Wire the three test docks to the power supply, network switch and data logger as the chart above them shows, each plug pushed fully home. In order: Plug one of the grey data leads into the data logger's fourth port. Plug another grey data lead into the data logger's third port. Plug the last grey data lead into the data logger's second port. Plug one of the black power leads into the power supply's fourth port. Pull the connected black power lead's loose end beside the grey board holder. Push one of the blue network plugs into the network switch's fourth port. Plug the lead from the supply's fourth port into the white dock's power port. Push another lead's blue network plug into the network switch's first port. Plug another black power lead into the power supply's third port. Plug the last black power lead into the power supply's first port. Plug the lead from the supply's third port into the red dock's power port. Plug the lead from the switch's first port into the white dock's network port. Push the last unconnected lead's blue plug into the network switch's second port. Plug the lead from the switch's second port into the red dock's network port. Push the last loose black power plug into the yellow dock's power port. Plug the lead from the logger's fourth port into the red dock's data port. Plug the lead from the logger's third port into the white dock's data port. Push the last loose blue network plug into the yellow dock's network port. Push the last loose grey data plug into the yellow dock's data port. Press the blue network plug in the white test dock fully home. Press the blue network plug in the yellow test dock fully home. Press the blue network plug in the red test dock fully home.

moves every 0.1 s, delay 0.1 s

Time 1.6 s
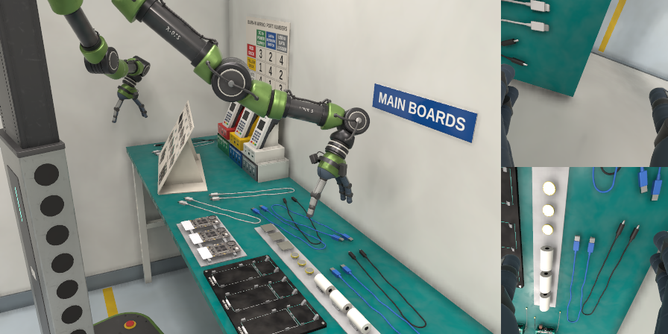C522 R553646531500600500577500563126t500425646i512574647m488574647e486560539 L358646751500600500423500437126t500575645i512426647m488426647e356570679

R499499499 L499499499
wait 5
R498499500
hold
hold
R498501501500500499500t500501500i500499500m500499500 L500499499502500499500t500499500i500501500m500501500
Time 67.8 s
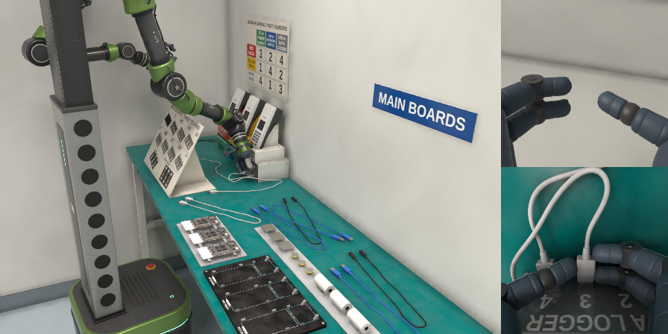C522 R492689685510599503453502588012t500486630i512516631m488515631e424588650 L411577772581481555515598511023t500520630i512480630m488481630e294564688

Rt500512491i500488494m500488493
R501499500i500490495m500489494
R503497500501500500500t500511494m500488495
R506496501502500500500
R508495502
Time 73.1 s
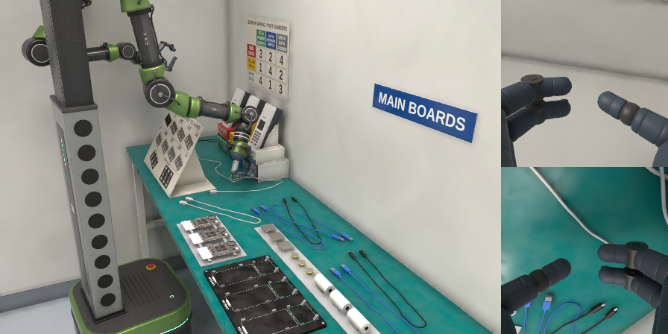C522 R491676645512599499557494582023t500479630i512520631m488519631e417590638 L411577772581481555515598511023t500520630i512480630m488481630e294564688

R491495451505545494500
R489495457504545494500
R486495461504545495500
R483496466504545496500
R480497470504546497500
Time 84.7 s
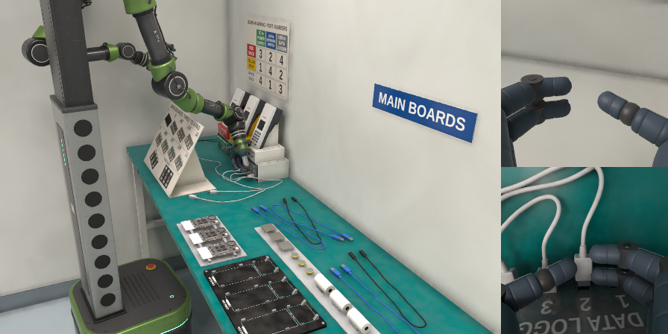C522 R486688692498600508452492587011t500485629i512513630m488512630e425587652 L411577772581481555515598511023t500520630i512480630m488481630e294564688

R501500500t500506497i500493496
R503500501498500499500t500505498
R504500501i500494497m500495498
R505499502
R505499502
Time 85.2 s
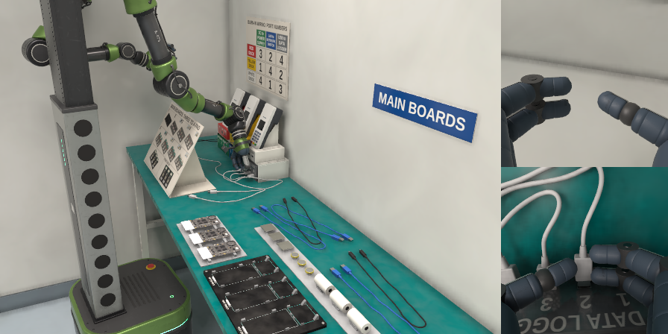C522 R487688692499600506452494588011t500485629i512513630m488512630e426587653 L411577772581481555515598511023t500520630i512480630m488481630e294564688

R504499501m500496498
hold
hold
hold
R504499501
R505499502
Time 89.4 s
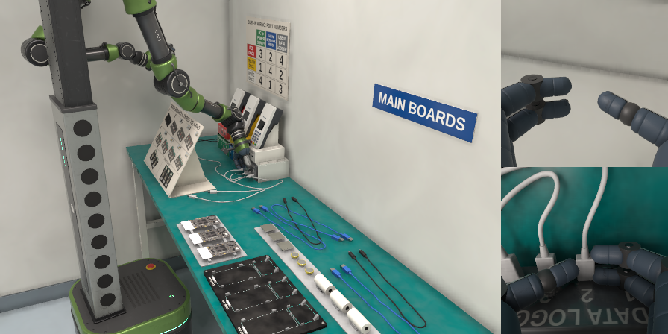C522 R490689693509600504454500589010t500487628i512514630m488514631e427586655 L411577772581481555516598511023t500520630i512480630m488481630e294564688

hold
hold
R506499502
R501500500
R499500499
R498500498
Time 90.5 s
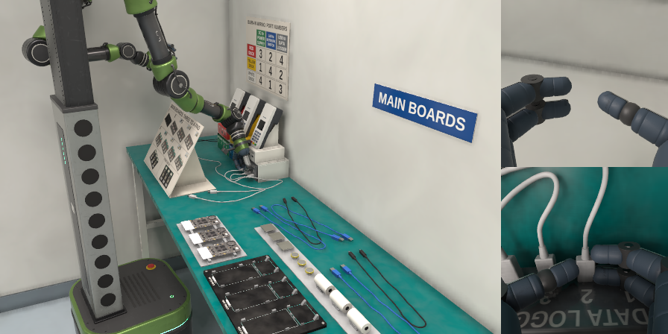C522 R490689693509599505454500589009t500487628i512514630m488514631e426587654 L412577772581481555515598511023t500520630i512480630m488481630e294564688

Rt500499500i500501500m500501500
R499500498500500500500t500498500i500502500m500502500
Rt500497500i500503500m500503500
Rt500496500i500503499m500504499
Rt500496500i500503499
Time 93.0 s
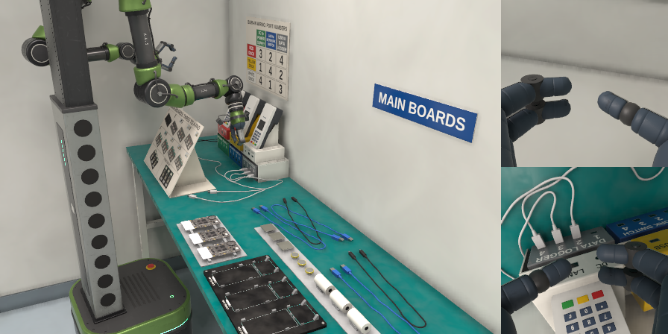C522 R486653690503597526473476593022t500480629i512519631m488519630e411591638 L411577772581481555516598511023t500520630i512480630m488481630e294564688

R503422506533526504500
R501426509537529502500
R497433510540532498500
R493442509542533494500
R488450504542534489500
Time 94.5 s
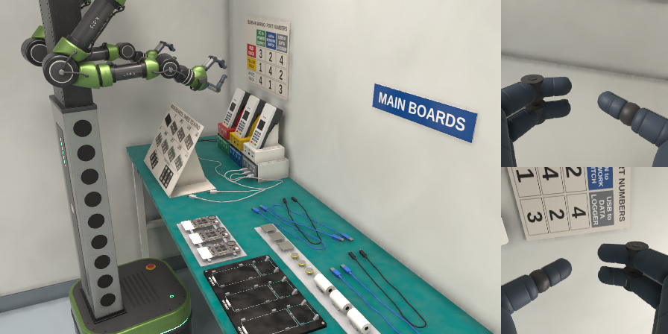C522 R473578673584484552486401492022t500480629i512520631m488519630e348565605 L411577772581481555516598511023t500520630i512480630m488481630e294564688

R501500499501501499500
hold
hold
hold
B500498500
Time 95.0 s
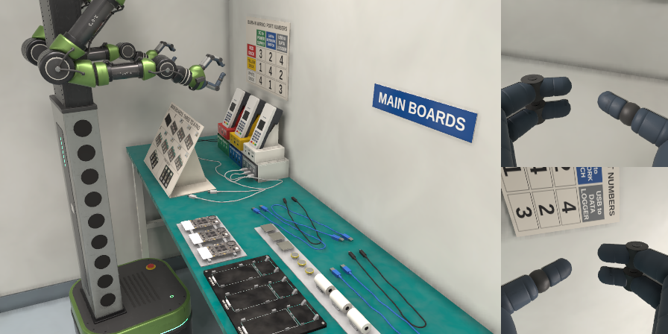C522 R473577672585481549483402490022t500480629i512520631m488519630e347563603 L411577772581481555516598511023t500520630i512480630m488481630e294564688

B500495500
B500489499
B500483498
B500477498
B500471497
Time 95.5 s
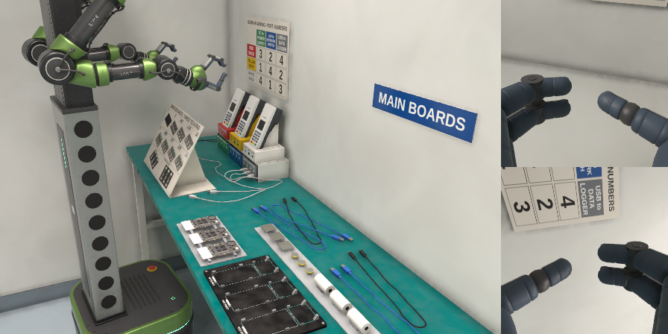C522 R475577668585481549483402491022t500480629i512520631m488519630e349563600 L414577768581481555516598510023t500520630i512480630m488481630e296564685

B500465497
B500460496
B500456496
B499451495
B499447495
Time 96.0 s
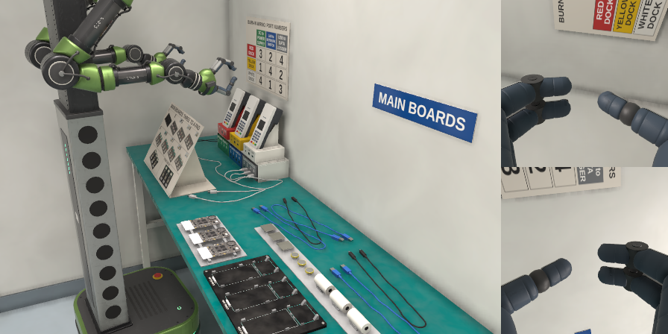C522 R484577652586481548483402491022t500480629i512520631m488519630e357563585 L424577753582481554516598510023t500520630i512480630m488481630e306564670

B500442495
R501500498 B500439494
B500435494
B499433494
B499430494
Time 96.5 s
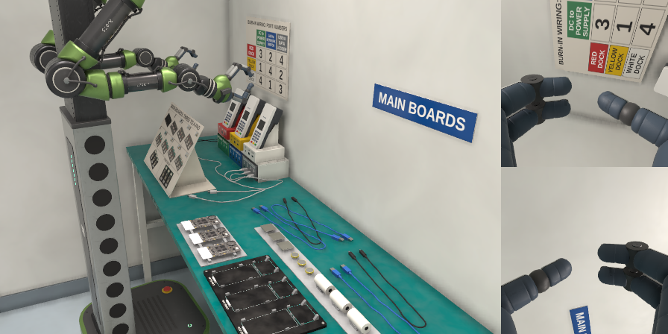C522 R501577621587481546483402491022t500480629i512520631m488519630e371563559 L443577723583481552516598510023t500520630i512480630m488481630e322564646

B499429493
B500427493
B500426493
B499426493
B499426493
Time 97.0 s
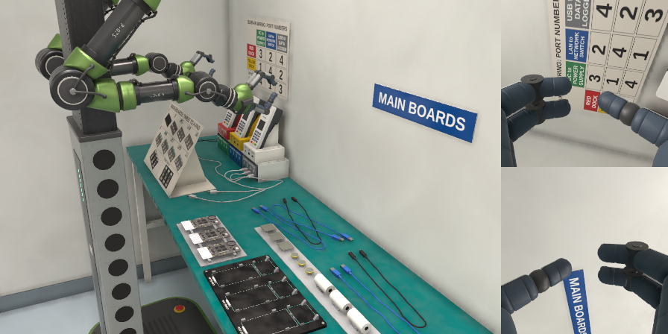C522 R517577589588481544483402491022t500480629i512520631m488519630e388563528 L461577692584481550516598510023t500520630i512480630m488481630e340564615

B499427493
B499428493
B499430493
B500431494
B500434494
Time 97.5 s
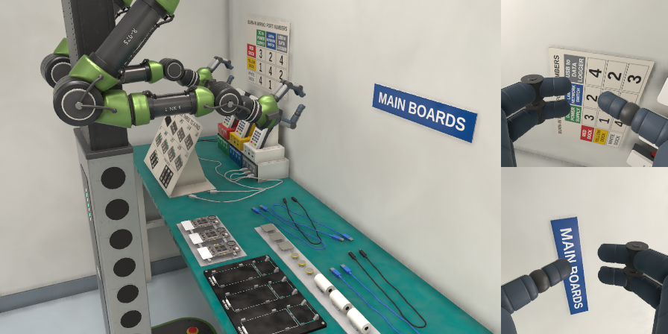C522 R536577549589481542483402492022t500480629i512520631m488519630e403563495 L483577654586481548516598509023t500520630i512480630m488481630e358564584

B500437494
B499440494
B500444495
B500448495
B500453496
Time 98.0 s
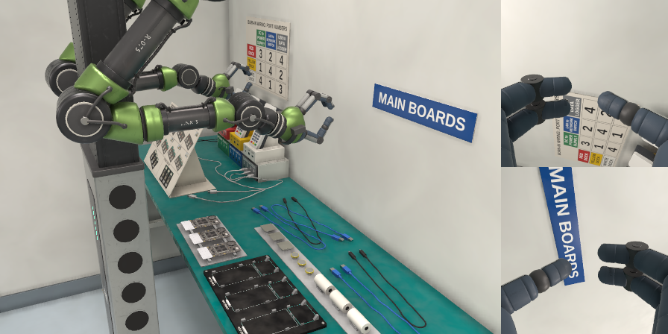C522 R550577519590481540482402492022t500480629i512520631m488519630e416563467 L499577625587481546517598509023t500520630i512480630m488481630e373564557

B499458496
B499463496
B500468497
B500474498
B500480498
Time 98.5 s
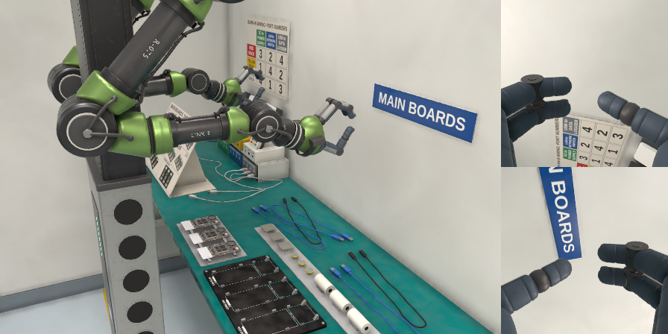C522 R558577501590481539482402492022t500480629i512520631m488519630e424563448 L508577608587481545517598509023t500520630i512480630m488481630e382564539

B500486498
B500491499
hold
hold
hold
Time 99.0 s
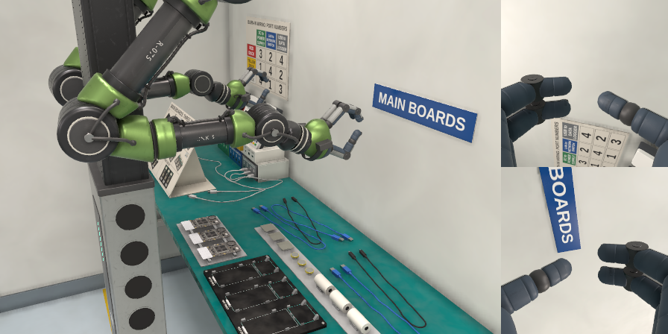C522 R561577495590481539482402492022t500480629i512520631m488519630e427563442 L512577602587481545517598509023t500520630i512480630m488481630e385564533

hold
hold
hold
L510516492
L519532485
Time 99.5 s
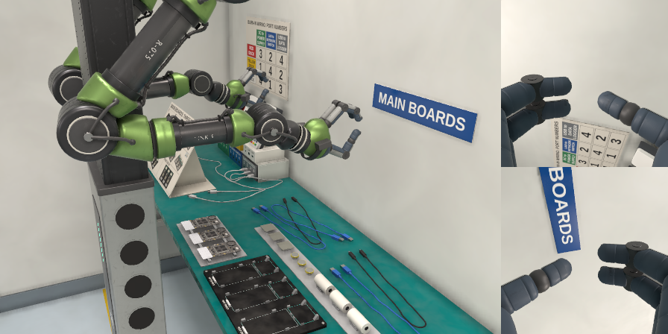C522 R560577495590481539482402492022t500480629i512520631m488519630e427563443 L511577602587481545517598509023t500520630i512480630m488481630e385564533

L528547478499504502500
L531551477498508504500
L527547481497512508500
L523539483497516510500
L518530486497518511500
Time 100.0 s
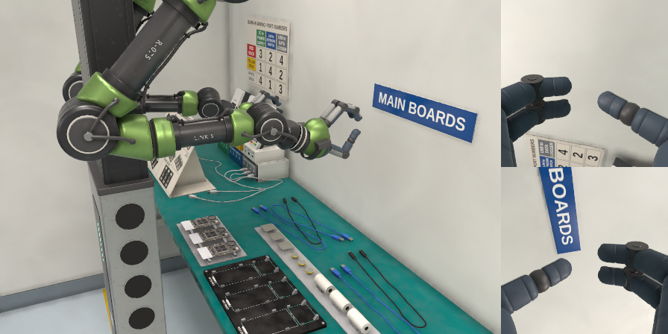C522 R560577496590481539482402493022t500480629i512520631m488519630e427563443 L521594595591485539513599506023t500520630i512480630m488481630e385571553

L518527485497521512500
L521532484497527515500
L525538482498534519500
L528542482500539522500
L528542482502542523500
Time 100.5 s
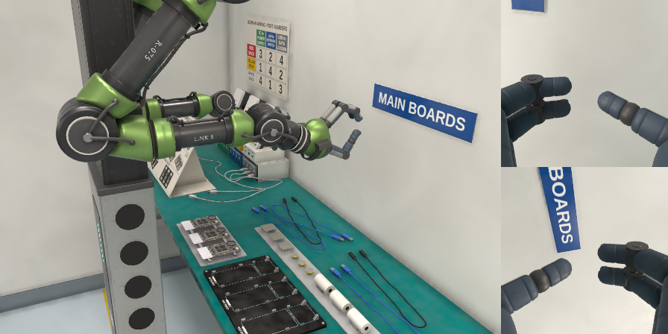C522 R560577495590481539482402492022t500480629i512520631m488519630e427563442 L530609588600505508495600501023t500520630i512480630m488481630e400578543

L528542483505542524500
L527541484508541524500
L527540484511541523500
L526539484513540521500
L526537483516540519500
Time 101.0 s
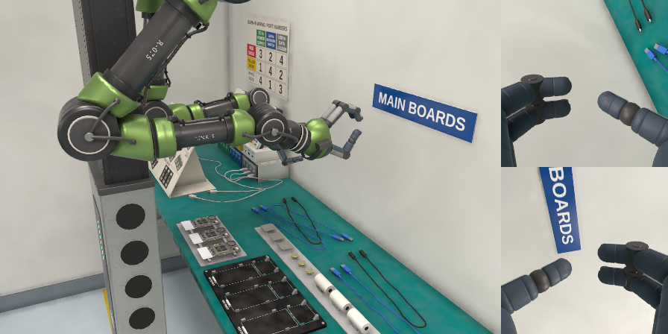C522 R561577496590481539482402493022t500480629i512520631m488519630e427563443 L542629578577541451466591523023t500520630i512480630m488481630e428589557

L525537483518540517500
L525536483520540515500
L525535483521540513500
L524534482522540510500
L523534482523540507500
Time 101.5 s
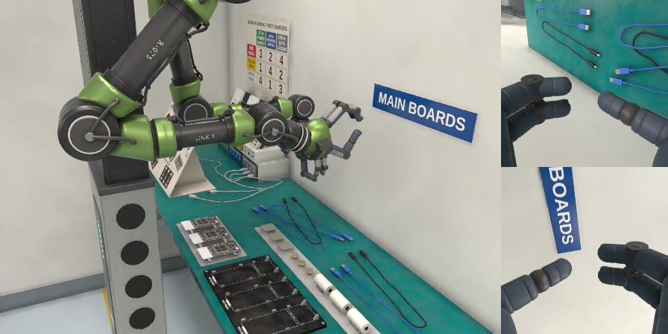C522 R561577496590481539482402493022t500480629i512520631m488519630e427563443 L551644572534567434470574560023t500520630i512480630m488481630e456590570

L521534482524540504500
L520533482525540501500
L519531482525539498500
L518531482524539495500
L516530483523539492500
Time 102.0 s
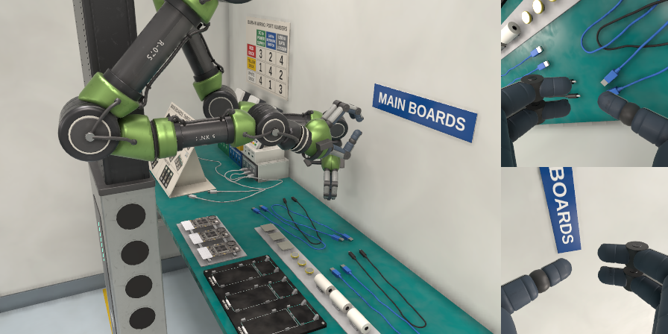C522 R561577495590481539482402493022t500480629i512520631m488519630e427563442 L560660564492590457516544588023t500520630i512480630m488481630e476585569

L514529484522540490500
L512526486520539487500
L509524488518537486500
L506520492514532486500
L503515495510526487500
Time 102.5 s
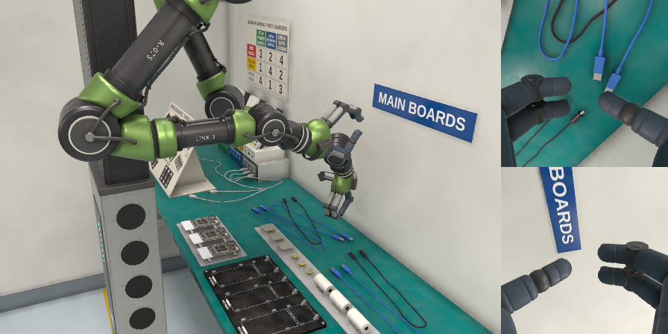C522 R561577495590481539482402492022t500480629i512520631m488519630e427563443 L566671560490599489564515576023t500520630i512480630m488481630e480583562

L501508497506517491500
L499504499
hold
hold
hold
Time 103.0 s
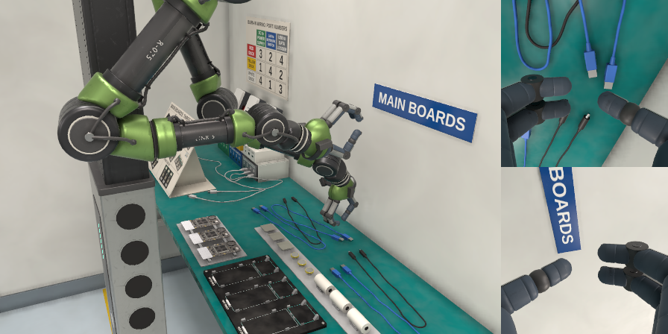C522 R561577495590481539482402492022t500480629i512520631m488519630e427563443 L567675558500600500581500558023t500520630i512480630m488481630e475585561

hold
hold
L498499501
L497499501
hold
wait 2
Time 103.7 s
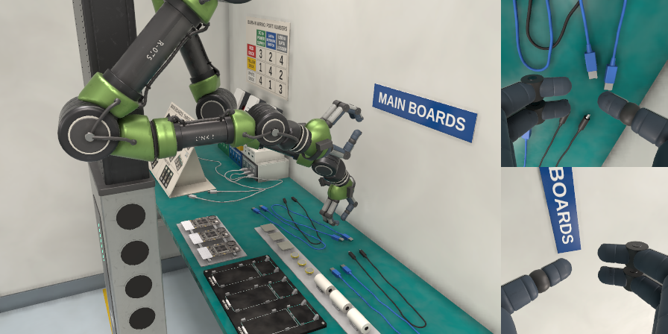C522 R561577495590481539482402492022t500480629i512520631m488519630e427563443 L567675559500600500581500558023t500520630i512480630m488481630e474585561

R496508509t500502500i500497500m500498500 L496499502495494497500
R493516519t500503498i500497499m500498499 L493499504490489493500
R490523527t500502500i500497500m500498500 L490499506486484491500
R489530532500498501500t500505498i500497499m500497499 L487495507481477487500
R488539537499496502500t500500501i500499500m500499500 L484490510475470483500
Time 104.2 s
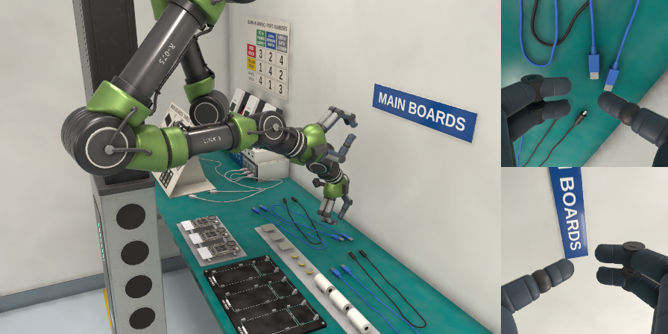C522 R559583501590481539483402493018t500482629i512517630m488517630e435564429 L565675560508599490573501568023t500520630i512480630m488481630e469587562

R490541537497491505500m500500501 L483486512474469482500
R492537531495486508500 L484483512476472484500
R495531523494483510500 L487481511480477487500
R496527520494481510500 L487481510482479488500
R498526518493479510500 L487478511482479488500
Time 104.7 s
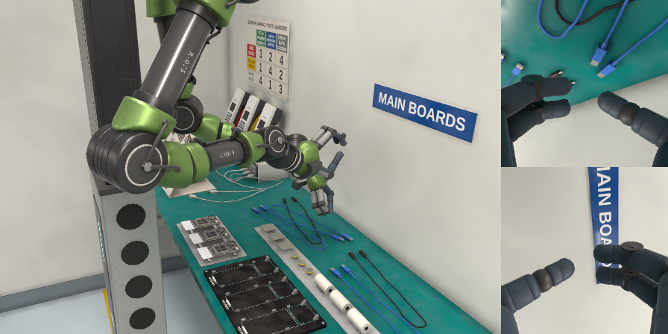C522 R556599514584492554493400496017t500482629i512516630m488517631e449570422 L560669563538586467543515589023t500520630i512480630m488481630e450591566

R499526518492476510500 L487474512481478487500
R501525518492474510500 L486470514480477486500
R502529519489470510500 L484462516477474484500
R503534520486466511500 L478451521473469481500
R505538520482461511500 L473440526469466479500
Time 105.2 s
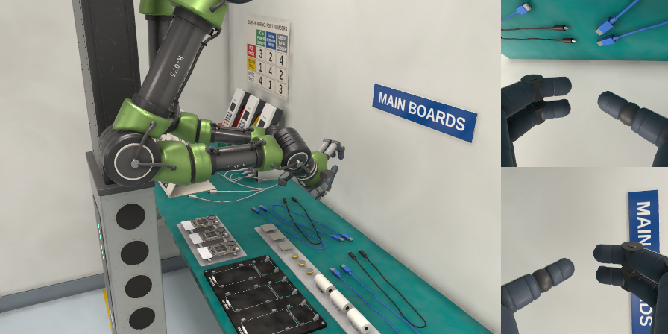C522 R555612523560512579506401510017t500482629i512516630m488517631e443576444 L554656569566565463516536592023t500520630i512480630m488481630e434590565

R507540519479459510500 L470434529468465477500
R509539517477458508500 L468431530468466477500
R511539515476458505500 L467430529469468478500
R512538514475458502500 L465430529471470478500
R513538513475459499500 L463431529472472478500
